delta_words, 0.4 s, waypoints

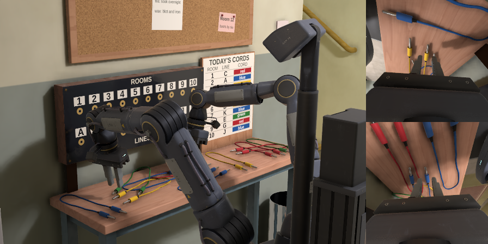R 16 572 1747, -21 97 -15, 59 0 -80, 25. L -213 572 1539, 13 97 22, -88 1 48, 25. Base. Camera 630, 0 24 97, 100 0 0

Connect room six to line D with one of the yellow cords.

R right 3 down 42 away 2 ccw 1 L left 3 down 42 near 4 cw 1 B500500500
